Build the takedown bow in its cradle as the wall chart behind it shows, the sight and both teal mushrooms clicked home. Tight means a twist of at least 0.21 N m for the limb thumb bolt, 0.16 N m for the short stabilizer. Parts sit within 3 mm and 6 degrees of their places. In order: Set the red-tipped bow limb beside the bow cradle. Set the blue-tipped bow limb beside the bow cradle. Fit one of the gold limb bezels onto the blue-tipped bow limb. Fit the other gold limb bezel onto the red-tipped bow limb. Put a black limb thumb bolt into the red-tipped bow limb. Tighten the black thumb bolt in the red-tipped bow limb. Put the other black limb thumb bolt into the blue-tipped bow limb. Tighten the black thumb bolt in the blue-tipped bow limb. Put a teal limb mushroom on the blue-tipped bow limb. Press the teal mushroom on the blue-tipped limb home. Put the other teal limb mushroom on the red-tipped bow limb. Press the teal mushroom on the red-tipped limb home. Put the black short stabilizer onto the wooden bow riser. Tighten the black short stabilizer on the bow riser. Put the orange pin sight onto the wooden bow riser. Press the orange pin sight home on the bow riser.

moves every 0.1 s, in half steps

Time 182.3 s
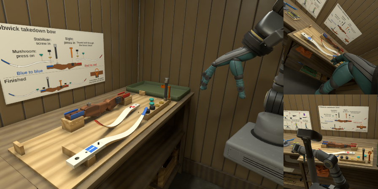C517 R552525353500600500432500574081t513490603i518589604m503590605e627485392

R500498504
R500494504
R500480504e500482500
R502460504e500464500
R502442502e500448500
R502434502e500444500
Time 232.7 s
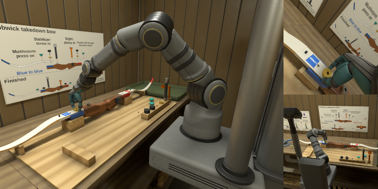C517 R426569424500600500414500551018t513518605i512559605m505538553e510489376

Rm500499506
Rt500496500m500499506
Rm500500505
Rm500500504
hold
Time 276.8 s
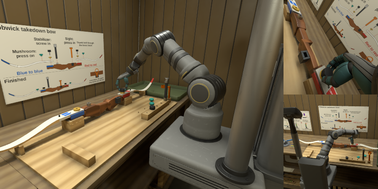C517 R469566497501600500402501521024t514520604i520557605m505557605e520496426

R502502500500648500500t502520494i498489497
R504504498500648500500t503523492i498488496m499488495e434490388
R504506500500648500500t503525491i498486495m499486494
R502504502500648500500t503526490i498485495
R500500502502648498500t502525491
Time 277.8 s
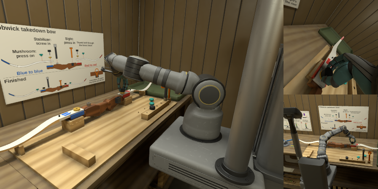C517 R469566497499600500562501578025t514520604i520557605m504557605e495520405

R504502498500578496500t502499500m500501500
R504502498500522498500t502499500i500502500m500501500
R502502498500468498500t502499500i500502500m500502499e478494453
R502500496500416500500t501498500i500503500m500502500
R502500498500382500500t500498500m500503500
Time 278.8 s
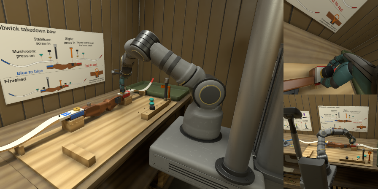C517 R470567497500600498465502594034t514515605i520562605m505562605e502499401

R500494500504352500500
R498490502504350502500
R498490502502350504500
R500492504500350504500
R504496504500354504500t500504500i500497500m500497500
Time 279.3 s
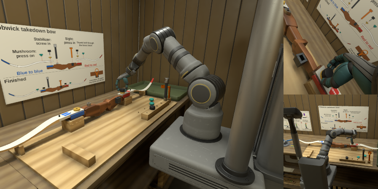C517 R469566496501600500402501518033t513516605i520562605m505562605e519493422

R506498502498372502500t500505500i500496500m500495500
R508500502498398500500t500501500i500496500
R506502500498436500500i500496500m500495500
Ri500496500m500501500
Rt499502500i499500500m500499500
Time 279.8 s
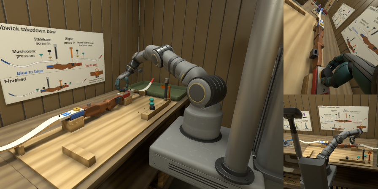C517 R469566497500600500407500463028t513517605i520557605m505558605e523510437

Rt500513497i499496499m500495498
Rt501523493i499490497m500489496
Rt502527491i499486496m499486495
R502500500500516500500
R502500500500540500500i498486496m499485495e488450465
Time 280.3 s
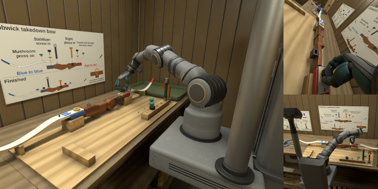C517 R469566497500600500406500466024t513521604i521557605m505558605e523510438

R502500500500576500500
R500500500500608498500
R502500500500632498500
R502502500500644498500
R504502500500648500500e456454390
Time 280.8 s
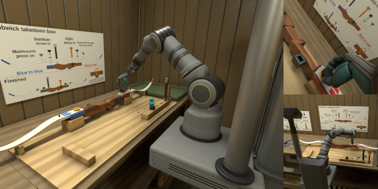C517 R469566497500600500410501543024t512520604i521556605m504557605e519493422

R504504500500648500500
R504504500500648500500
R504504502500648498500
R502500502502648498500
R500500502502650496500
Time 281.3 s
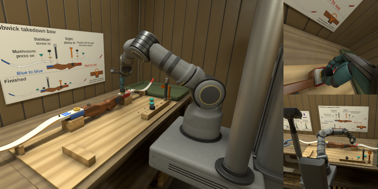C517 R469566497499600498489502599024t514520604i521556605m505557605e502500401

R500500500504650496500
R500500502502650496500t502525491i497487496m500488495
R502502500502636498500t501512497i499494498m500494498
R502502500502616498500t501500500i501500500m500499500
Rt501499500i501501500m500501500
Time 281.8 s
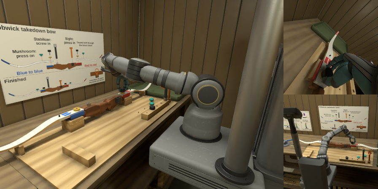C517 R469566497499600500574500567027t513519605i521557605m504558606e496522411

R502502498500514498500t501499500i500502500m500501500
R502500498498456500500t501499500i500503500m500502500e475488439
R500500498498408500500t501498500i500504500m500503500
R502498498500376500500t501497500m500504500
R504498498502360500500i500502500
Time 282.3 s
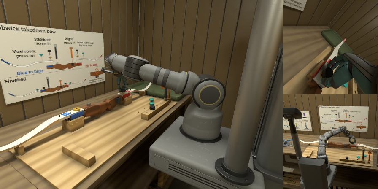C517 R469566497499600499540501592034t514516605i521561605m504562606e494519403

R506502498502354500500t500499500m500501500
R508506500502352498500t499500500i499501500e575356518
R506504500502352498500t499501500m501499500e604362570
R502500500502352498500i499500500
R500492502504352502500
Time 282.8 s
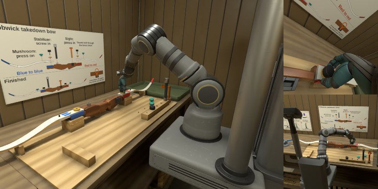C517 R470568496502600498443502582034t513516605i520563605m505562606e508494406

R498488502502350504500e586484613
R498488504502348504500e558526611
R498492504500348504500m500500499e534566610
R502498504500356502500t500505500i500495500m500494499e524592609
R506500502498376502500
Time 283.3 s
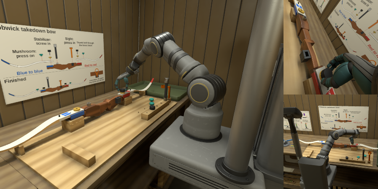C517 R469566497501600501400501495031t514517605i520560605m505559605e520497428

R508502500498406502500t499500500i500495500m500495500
R506502500498444500500i500495500
Rt498501500i500499500m500500501
Rt500511498i499496499m500496499
Rt502521495i499491497m500491497
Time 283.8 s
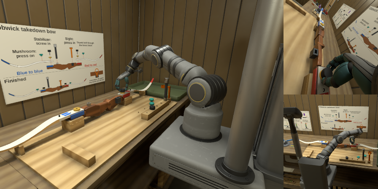C517 R469566497500600500407500463026t513519605i520557606m505558606e522510438

Rt503528490i498486495m499487494
Rt503526491
R502500500500520500500t503526491i498485495m499486494
R502500500500546500500
R502500500500584500500
R502500500500614500500e485400409
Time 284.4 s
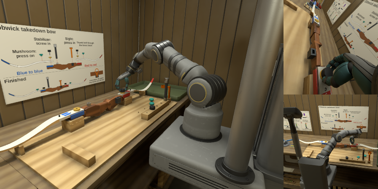C517 R469566497500600500402500482024t513520604i521557605m504557605e522503433

R502500500500636500500
R502502498500646500500
R502502498500648500500
R504504500500648498500e424502386
R502504500500648500500
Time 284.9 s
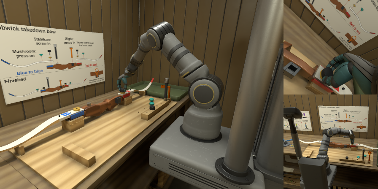C517 R469566497500600499430501571024t513521604i521557605m504557605e515490413

R502502502500648500500
R500500502502648498500
R498500502502650498500
R498500500504650496500
R498500500502648496500t500523492i498487496m500489496
